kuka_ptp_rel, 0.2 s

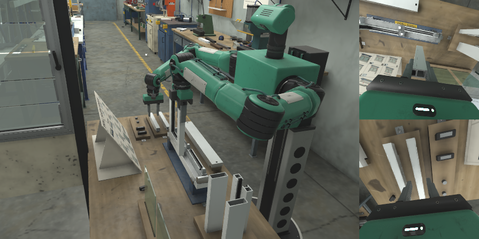R joints 88 75 -104 110 -96 75 -54, 500 -435 890, 0 0 -100, 100 1 0, 40. L joints 102 35 -84 111 103 -98 78, 505 108 1121, 0 0 -100, -1 100 0, 30. Torso joints 644. Base. Camera 800 1012 1577, -27 -86 -44, -96 29 2

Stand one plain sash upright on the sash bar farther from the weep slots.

R: PTP_REL {A1 0.15, A2 0.03, A3 0.08, A4 0.05, A5 0.11, A6 0.21, A7 -0.01}
L: PTP_REL {A1 0.35, A2 -5.30, A3 -0.63, A4 0.47, A5 0.32, A6 1.70, A7 5.57}
L: GRIP(19.9)
SET_torso({t1 -1.6})
